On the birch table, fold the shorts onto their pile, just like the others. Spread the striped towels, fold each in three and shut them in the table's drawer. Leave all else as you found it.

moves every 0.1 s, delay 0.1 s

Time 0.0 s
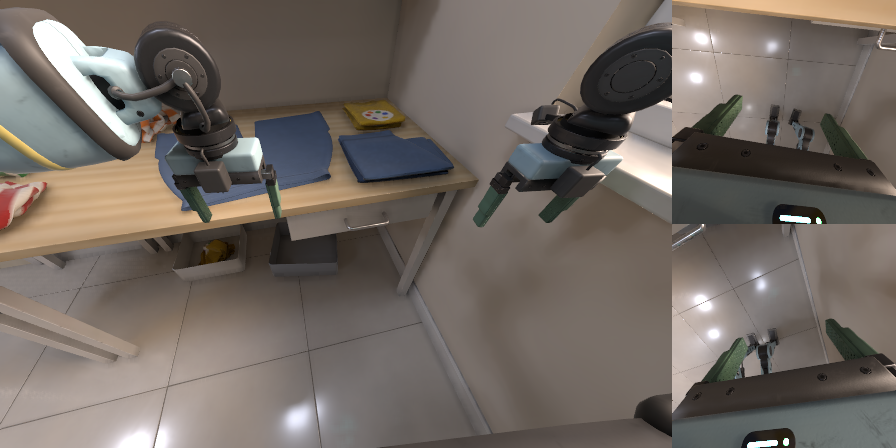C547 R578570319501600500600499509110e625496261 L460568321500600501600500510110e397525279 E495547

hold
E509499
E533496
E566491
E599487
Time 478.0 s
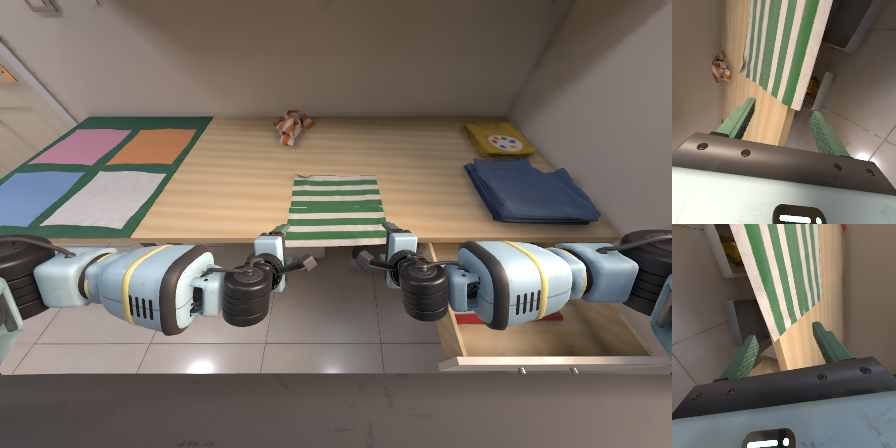C551 R533618331493556583500417556076e611568285 L470617330507555583501583445077e392570283 E500552

R501517499511500500500 L500516499511500500500
R500517504509500500500 L500517503509500500500
R500517507507500500500 L501517506507500500500
R500513510506500500500e493507501 L500513510506500500500
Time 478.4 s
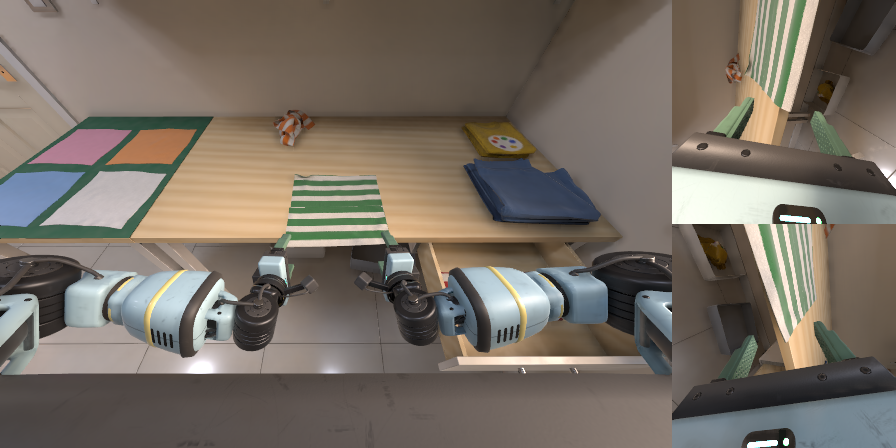C551 R533627331492540591500409540080e609578282 L470625329506540591500591460081e395579280 E500552

R500509512506500500500 L500509512506500500500
R500504513 L500504512
R500501512 L500501512
R500499512 L500500513e502494505
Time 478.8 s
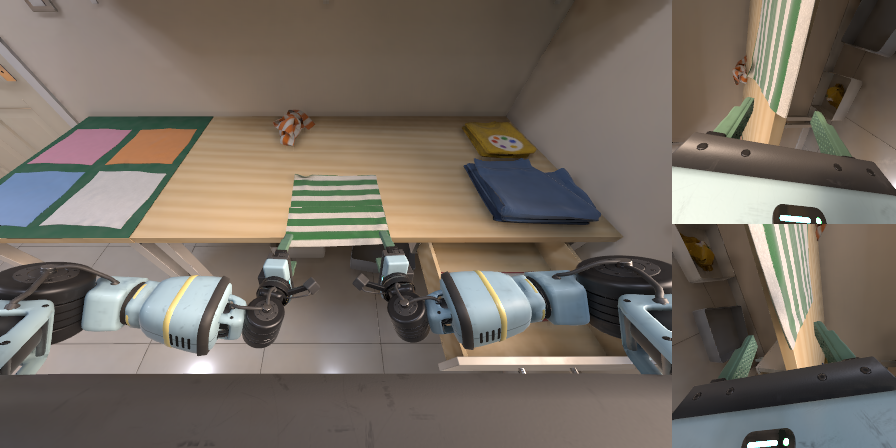C551 R533630335493534594499406534080e607579282 L471628334506534594500594466081e396581280 E500552

R500500513 L500500513
R500500514 L500500514
R500500514 L500501514
R500500512 L500500512
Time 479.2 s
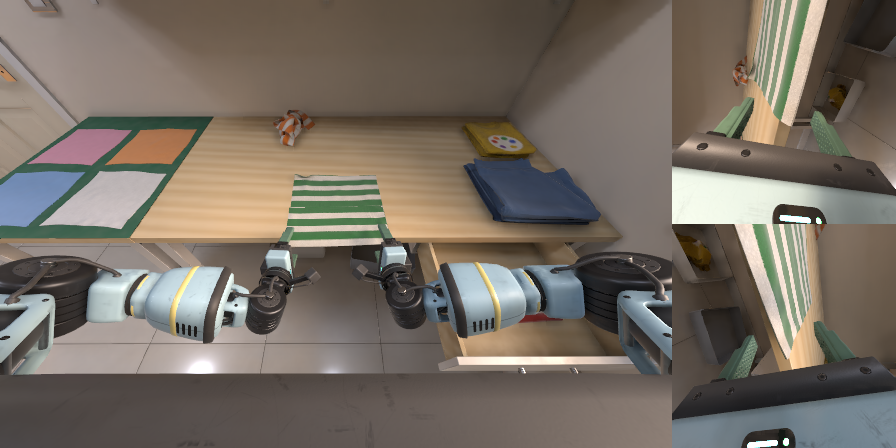C551 R533630342493534594499406534080e606578284 L470629341506534594500594466081e398579282 E500552

R500500510 L500499509
L500499505
L500500502
R500500500
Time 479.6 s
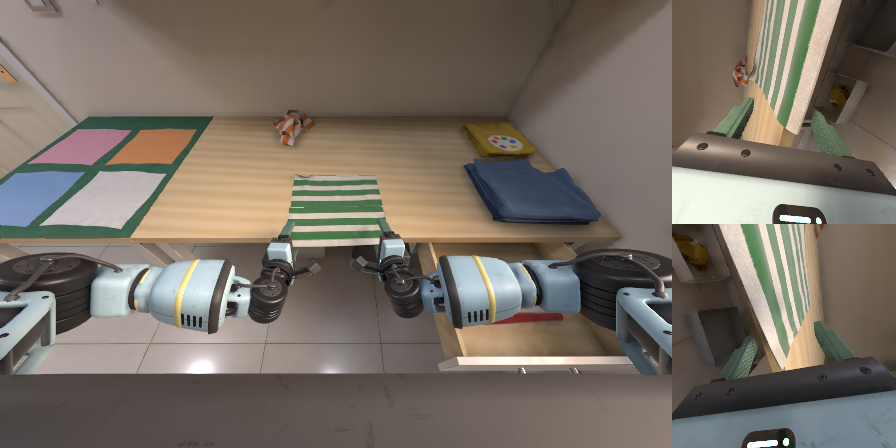C551 R533630346493534594499406534080e605577284 L470629344506534594500594466081e398579282 E500552

hold
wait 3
L500500499
hold
hold
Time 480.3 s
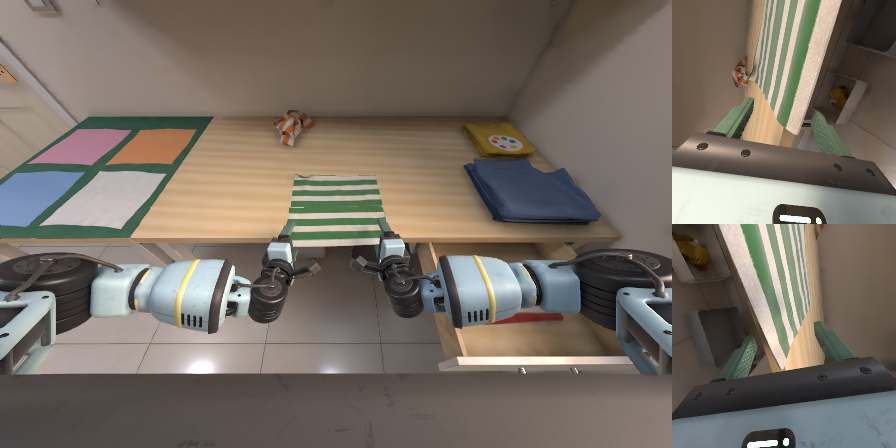C551 R533630346493534594499406534080e605577284 L470629344506534594500594466081e398579282 E500552

hold
R500500499500500500486 L500500499500500500486
R500500498500500500473 L500500498500500500473
R500499498 L500500498
R500499498500500500482e499498502 L500500498500500500475
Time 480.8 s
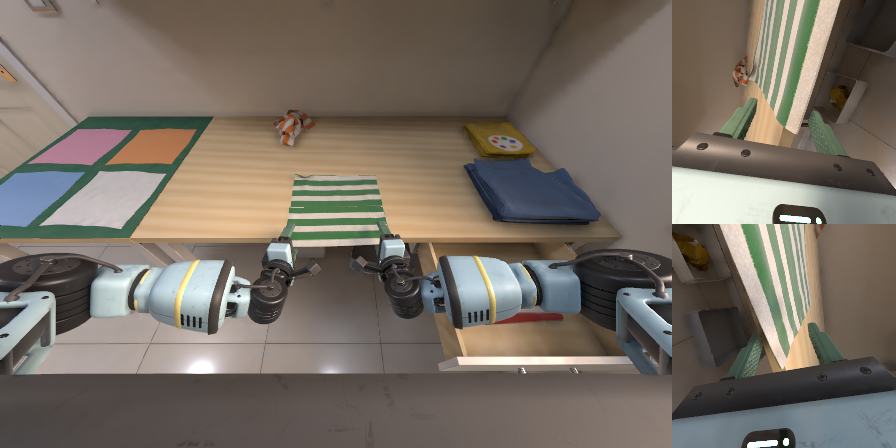C551 R533630345493534594499406534058e605578284 L470629343506534594500594466065e398579282 E500552

L500499498
R499499499500500500487 L500499498500500500487
R500499498
R500497499501500501486 L500500498500500500487
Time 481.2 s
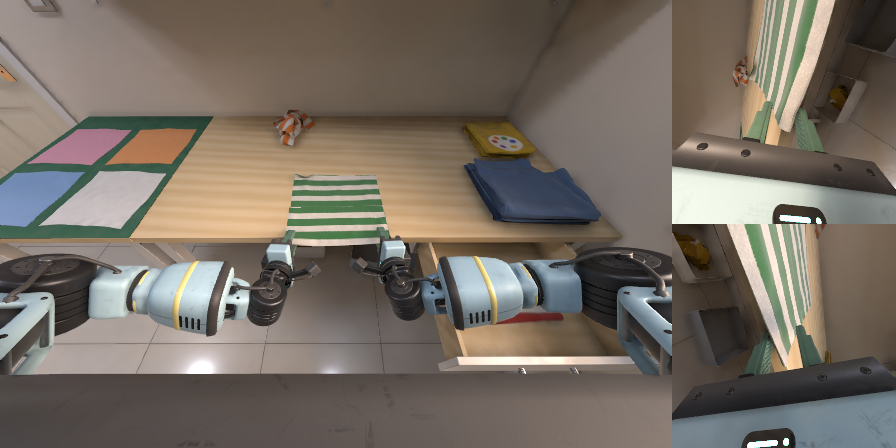C551 R533630344493535593499406535027e605577284 L470628342506534594500594466027e397579282 E500552

R500499498 L500500498
R500498500501500500486 L500499498500500500493
R500500499 L500499498500500500493
R500500498 L500500498500500500495
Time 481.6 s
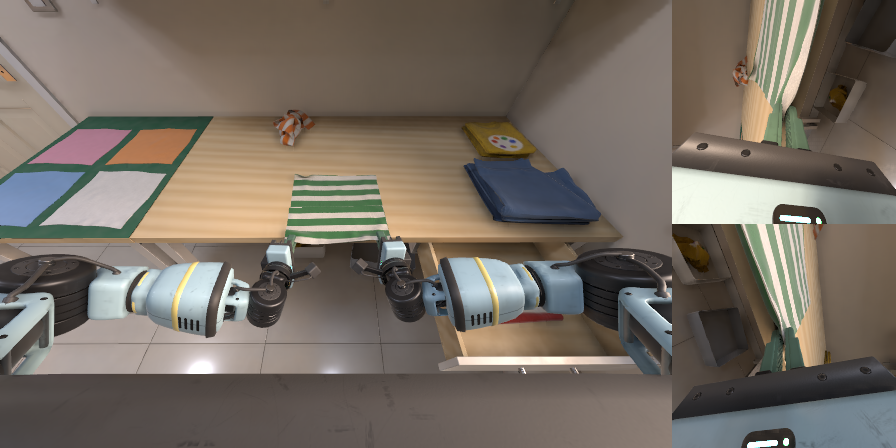C551 R533629344492534594500406534003e606577284 L470628342506534594500594466004e397579282 E500552

hold
hold
hold
R500497498497500500500 L500497498498500500500
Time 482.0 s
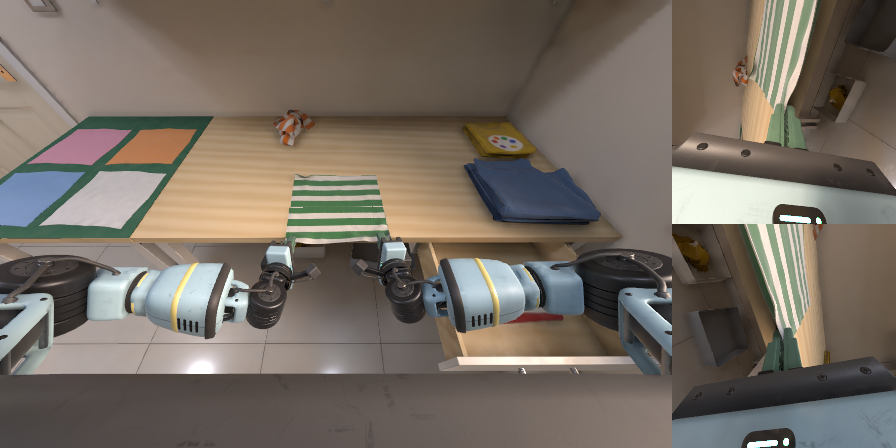C551 R533629343492534594500406534003e606577284 L471628341506534594500594466003e397579282 E500552

R500494495494500500500 L500493496495500500500e496490503
R500490492491500500500 L500490493492500500500e495485505
R500488491490500500500 L500488491489500500500e493485504
R500487490489500500500 L500487490488500500500e493486503
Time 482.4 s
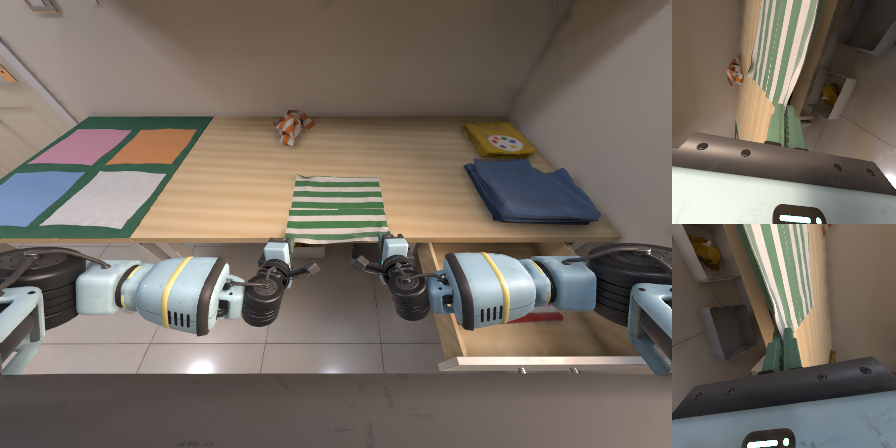C551 R533626341493543590500410543003e608574284 L471625339506543590500590457003e396575283 E500552

R500487490489500500500 L500487490489500500500e494485503
R500487490490500499500 L500487490490500500500
R500487490490500499500 L500486491491500500500
R500487490490500500500 L500486491491500500500
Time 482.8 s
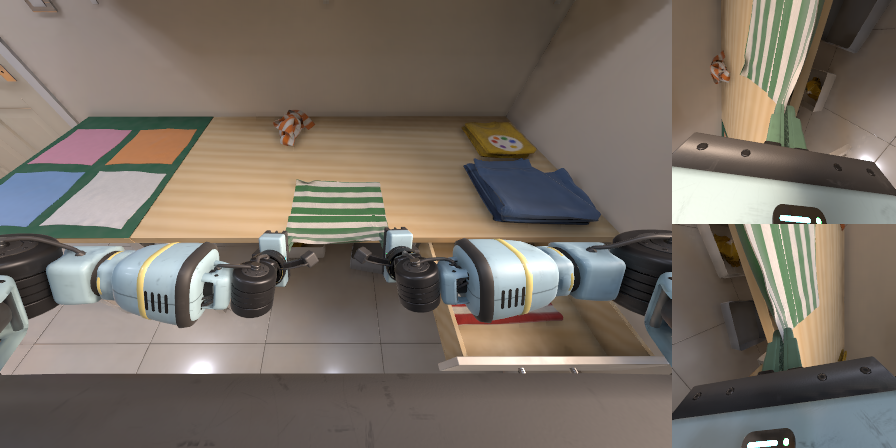C551 R533620336493557582499418557003e610568285 L471619334507557582501582443003e393569284 E500552

R500486490491500500500 L500486491491500500500
R500486490491500500500 L500487490491500501500
R500487490491500500500 L499487490491500500500
R500487489491500500500e502485503 L500487489491500500500
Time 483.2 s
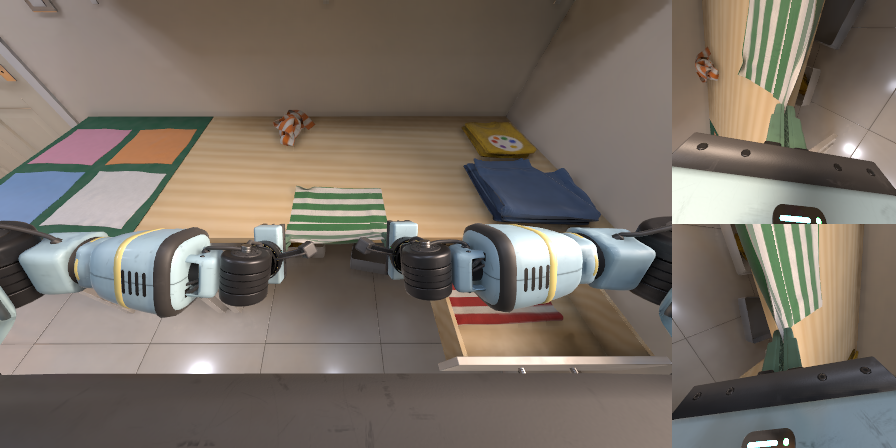C551 R533614332493568573500426568003e612562286 L471613330507567574500574432003e392564285 E500552

R500488488491500500500e502485503 L500487488491500500500
R500488488492500500500 L500487488492500500500
R500488487492500500500 L500489488492500500500
R501488486492500500500 L500488487492500500500
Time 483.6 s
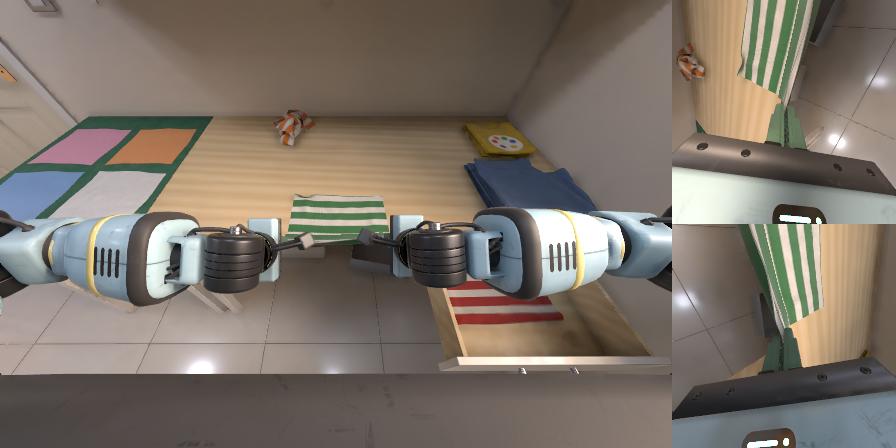C551 R533608326493576564500436577003e613556287 L471607325507576564501565424003e391559286 E500552

R501489486492500500500 L499489486492500501500
R500492488493500500500 L500491488493500500500e500489502
R500494491495500499500 L500494491495500500500
L499497496497500500500
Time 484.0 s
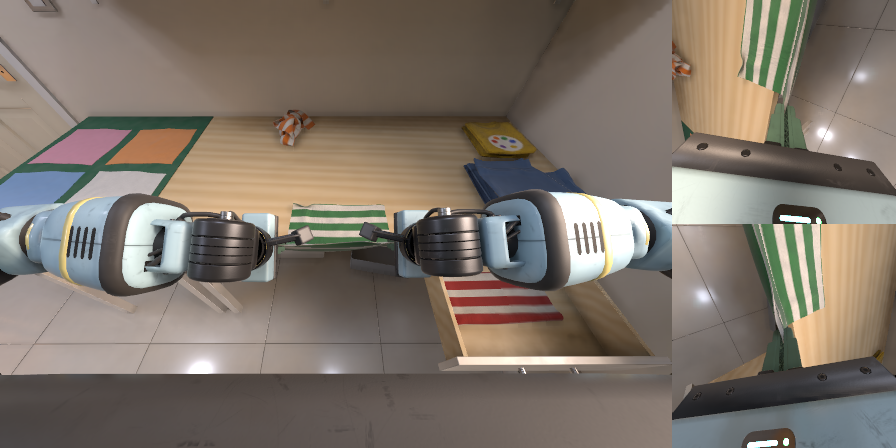C551 R533604321493583555499445583003e613552288 L471602319507583555500555417003e390554286 E500552

R500499499499500500500
L500500500
hold
hold
hold
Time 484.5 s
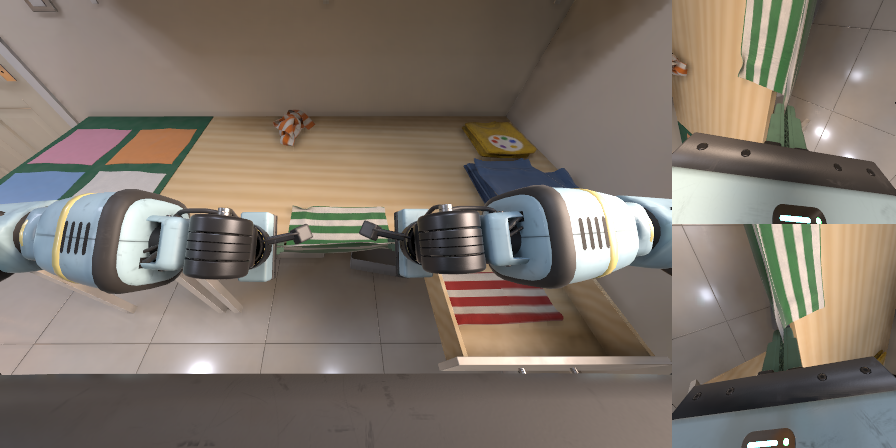C551 R533604320493584554499446584003e613552288 L471602318507584555501555416003e390554286 E500552

hold
R500501503498500500500 L501501504497500500500
R500502506495500500500 L501502507495500500500
R500504510493500500500 L501504511493500500500
R501505511492500500500 L501506513492500500500
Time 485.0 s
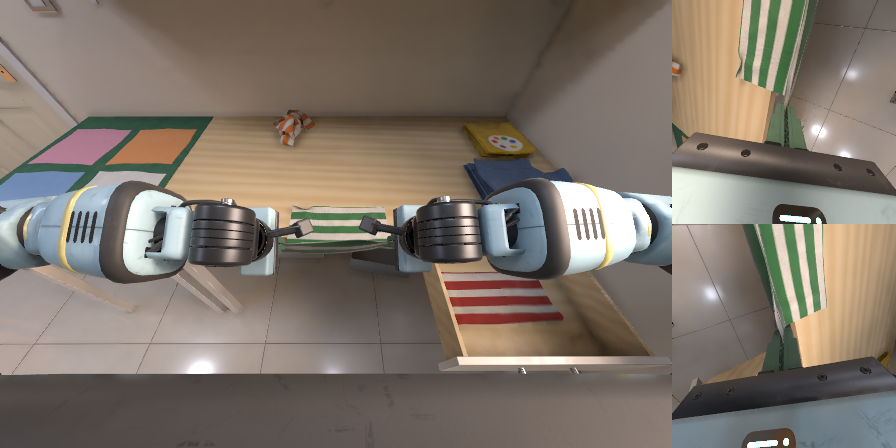C551 R533604322493586550499450586003e613552288 L471603320507586550500550414003e390553287 E500552

R501506512491500500500 L501506513491500500500
R501507511491500501500 L502507512491500500500
R501507511492500500500 L501508512492500500500
R500508511492500500500 L501508511492500500500
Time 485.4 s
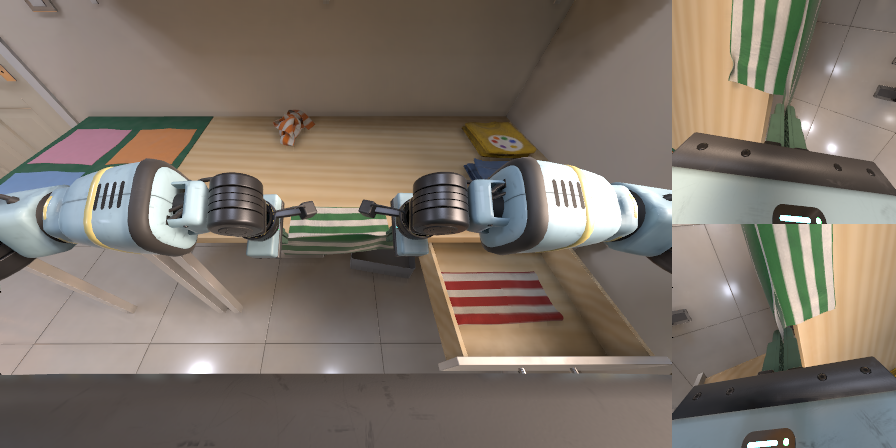C551 R534608328493593537500463593003e612551289 L471606327507593537501537407003e393553289 E500552

R499510511493500500500 L500510510493500500500
R500511510494500500500e494500504 L500512510494500500500
R500511510495500500500 L500511510495500500500
R500509511495500500500 L500509511496500500500
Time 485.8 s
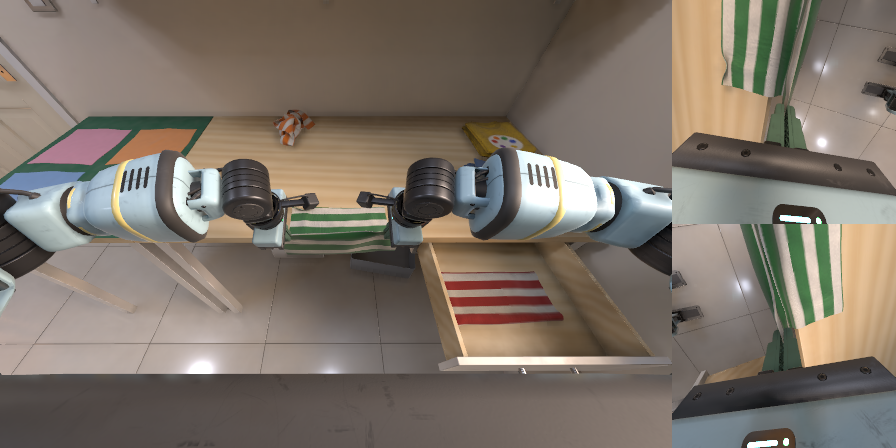C551 R534612332493595529500471596003e610552290 L471610331507596529501529404003e395554290 E500552

R500507512496500500500 L500507513496500500500
R500505514497500500500 L500505514496500500500
R500504515497500500500 L500503514497500500500
R500503515497500500500 L500503515497500500500
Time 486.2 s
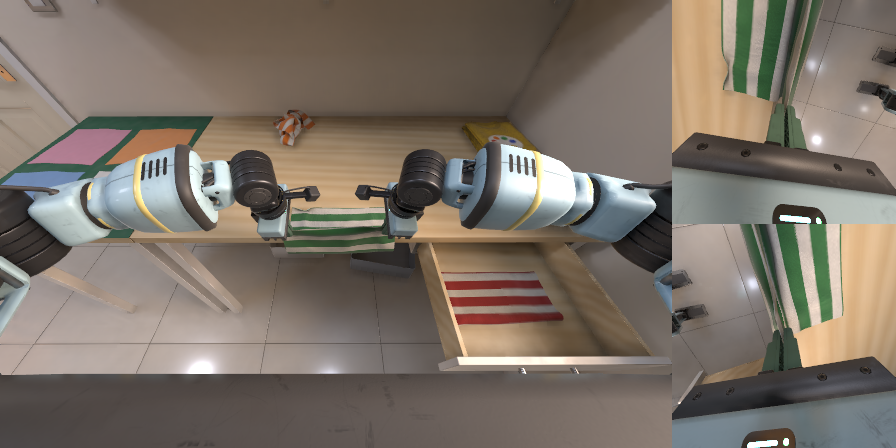C551 R533615338493597523499477597003e607553292 L471613337507597523501523403003e398556291 E500552

R500502515497500500500 L500503515497500500500e509497505
R499503515497500500500 L500504515497500500500
R500503515497500500500 L500503515498500500500
R500503515498500500500 L500504515498500500500
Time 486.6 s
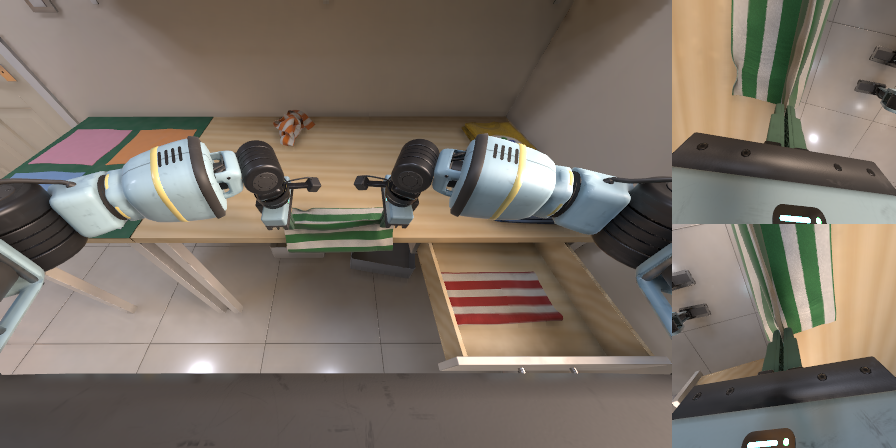C551 R533617344493598518500482598003e603554294 L471615344507598518501518402003e402555293 E500552

R500503515498500500500 L501503515498500500500
R500504515498500500500 L500503515498500500500
R500504515498500500500 L500504515498500500500
R499504515498500500500 L500505514498500500500
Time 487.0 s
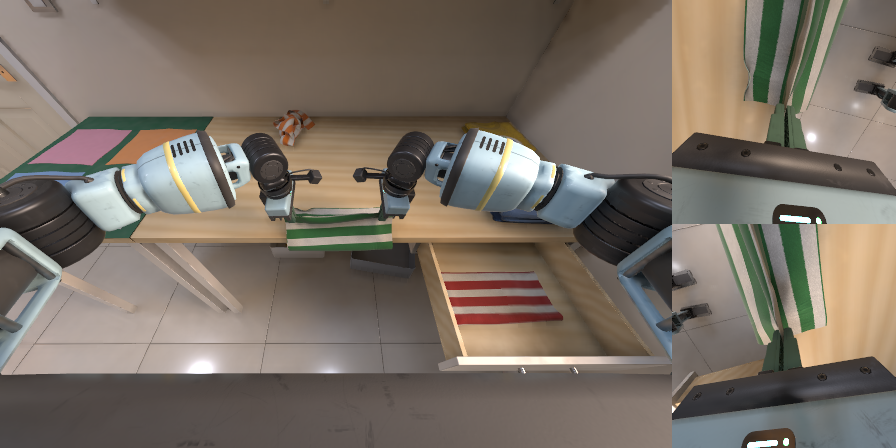C551 R534618351493599515500485599003e598554296 L471616350507599515500515401003e406556295 E500552

R500504515498500500500 L500505514498500500500
R500505514498500500500 L500505514498500500500
R500506514498500500500 L500506514498500500500
R500507514 L500507514
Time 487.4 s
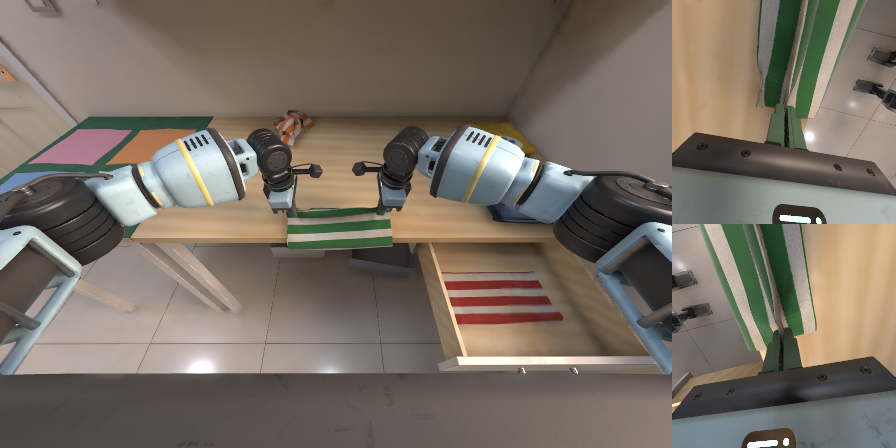C551 R533620358493599512499488599003e593556298 L471619357507599512500512401003e411557297 E500552

R500507514499500500500 L501507514499500500500
R500507513 L500507514
R500506511 L500506511
R500504509 L500505508
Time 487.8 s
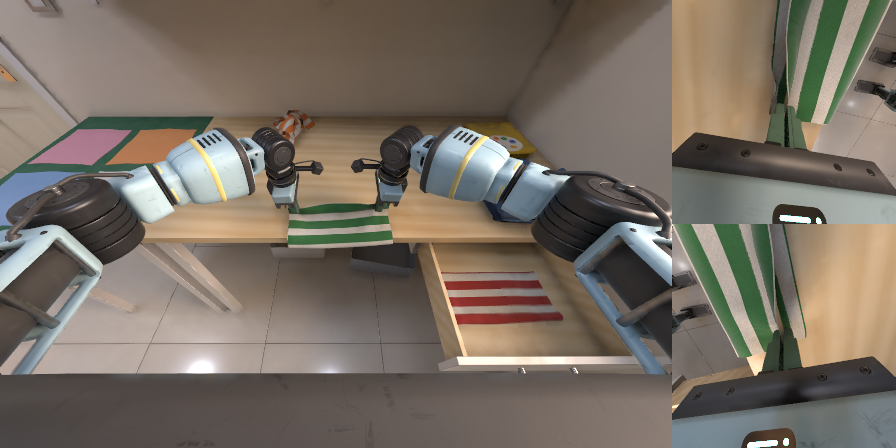C551 R533624364493599510499490599003e587557300 L471622363507599510500510401003e417559299 E500552

R499502505 L500502504
hold
L500500500
hold
hold
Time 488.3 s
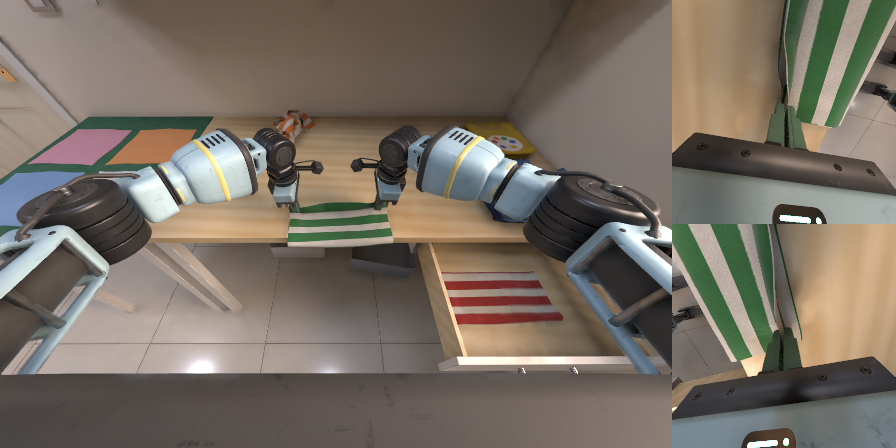C551 R533624365493599511499489599003e584558300 L471623364507599511500511401003e419559299 E500552

R500501499 L500500502
R500501498 L501501503
R500502497 L501502505
R500503498500500500510e502498500 L500502506500500500510
R500502500500500500507 L499501506500500500507
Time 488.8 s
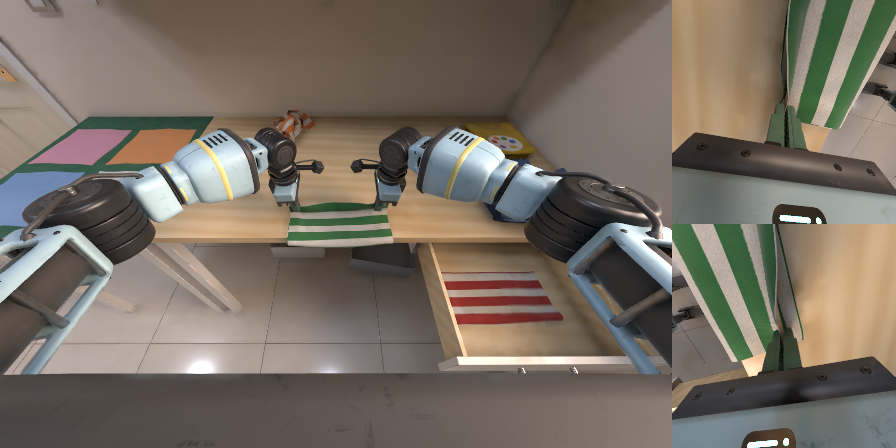C551 R533625365493599511499489599003e585558300 L471623366507599511500511401004e422560300 E500552

R500500502500500500517 L500501506500500500511
R500500504 L500501506
R500501505501500500515 L500501505501500500524
R500501507 L500501505
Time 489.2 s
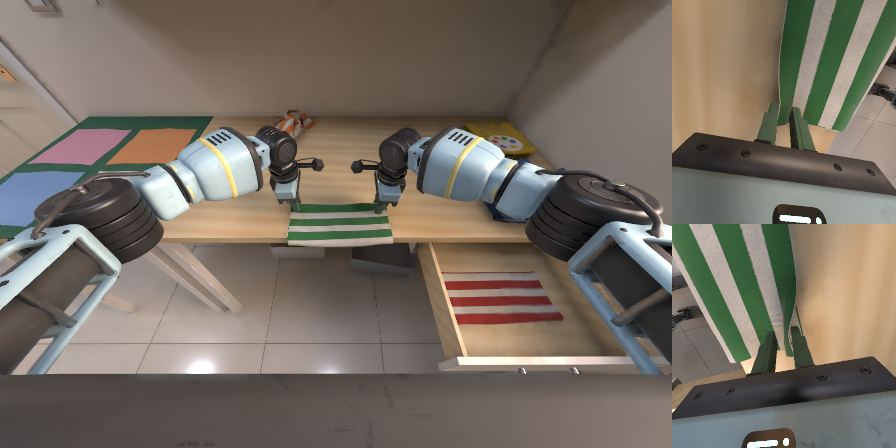C551 R533625365493599511499489599021e584557300 L471624368507599511500511401022e424559300 E500552

R500500508501500500510 L500501506501500500510
R500500509 L500501506
R500500509 L501501507
R500500510501500500500 L500500509501500500500
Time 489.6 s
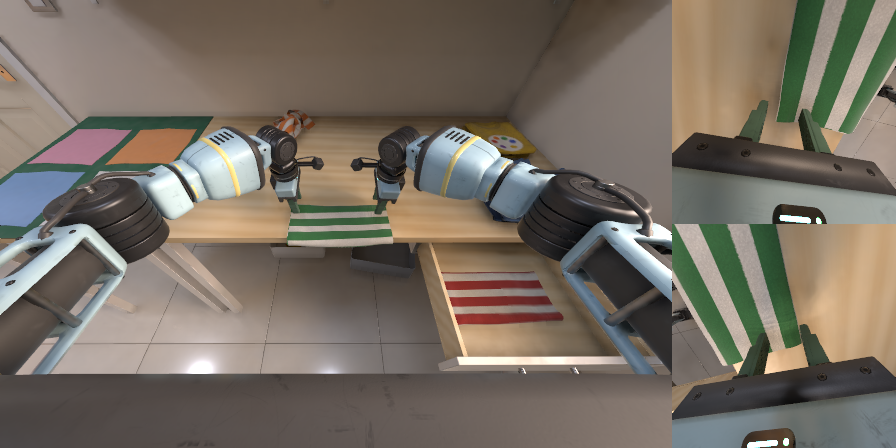C551 R533626369493599512499488599044e581558301 L471624371507599512500512401044e426560300 E500552

R499500512502500500500 L500500510502500500500
R500500513503500500500 L500500511503500500500
R500500512503500500500 L500500511503500500500
R500500510502500500500 L500500509502500500500
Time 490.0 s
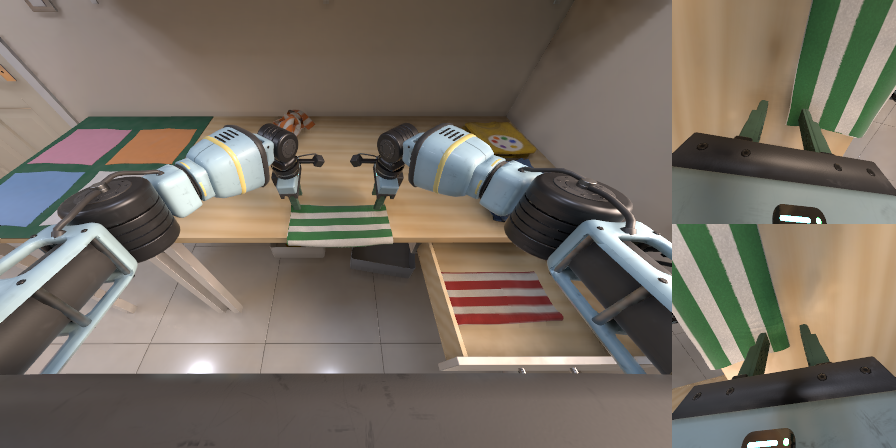C551 R533626374493599514499485599044e577558301 L471624375507599514500514401044e430560301 E500552

R500499508502500500500 L501498507503500500500
R500493504504500500500 L500492504504500500500e492493500
R500484502506500500500 L499484501506500500500
R500478501507500500500 L499477500506500500500
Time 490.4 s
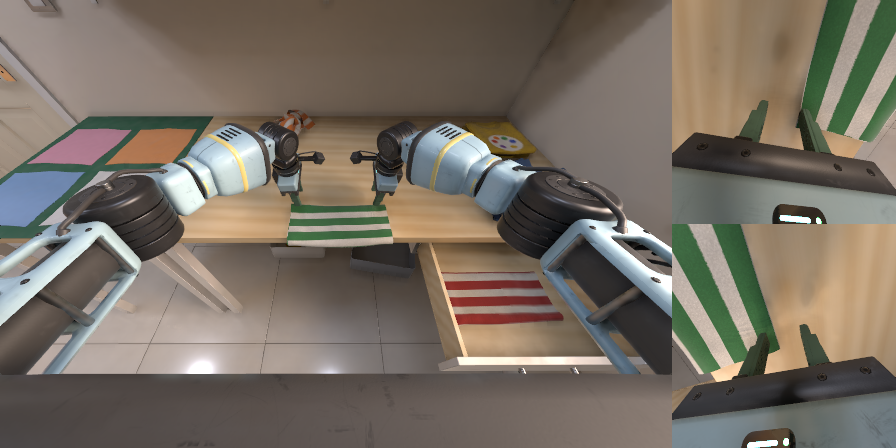C551 R533623377493598520499480598044e578556301 L471622378507598520500520402044e428557301 E500552

R500476500507500500504 L500476499506500500504
R500478497508500500500e521487497 L500478497508500500500
R500482493509500500504 L501482491510500500504
R499484484510500500500 L501484482511500500500
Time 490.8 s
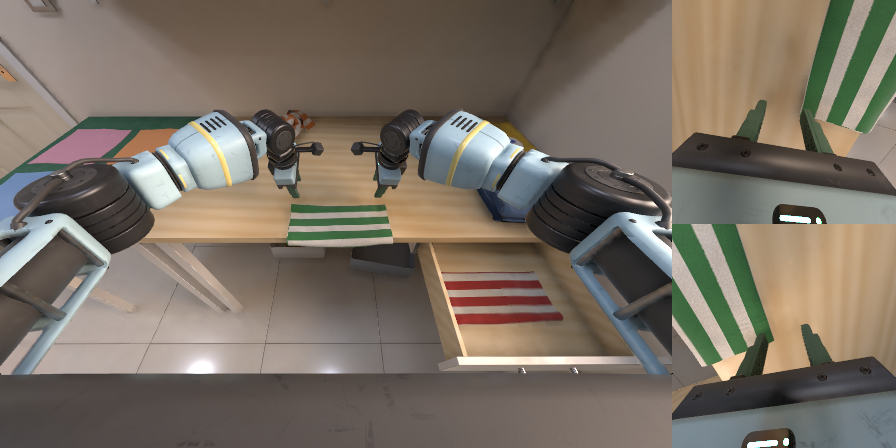C551 R533614377493595532499468595052e587552300 L471612377507595531500532405053e418553300 E500552

R499485475511500500505 L502486473510500500504
R499486468511500500500 L503487466510500500500
R498489465510500500504 L503488463511500500504e471495489
R497492466510500500500 L502492464511500499500e476496490
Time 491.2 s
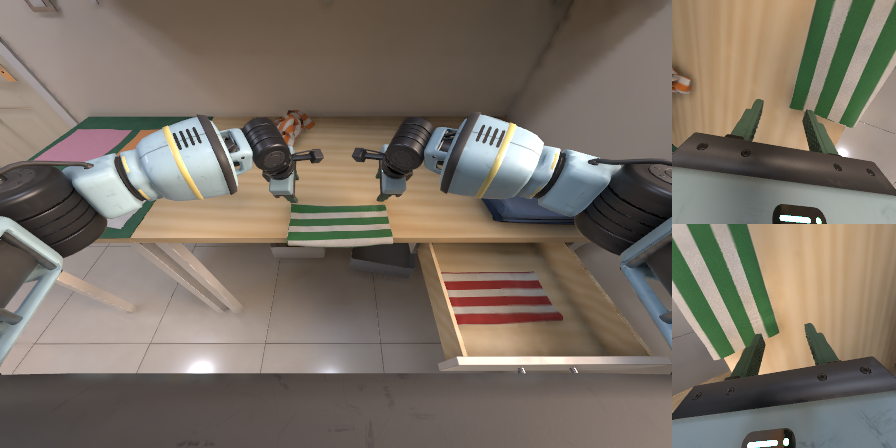C551 R533607365493588547499453588061e601550296 L472606365506588547500547412061e404551295 E500552

R498496468510500500505 L502495467510500500505
R499499470511500500500e516502491 L502499469510500500500
R499503472511500500505 L502503471510500500505
R500508473510500500500 L500506472511500500500
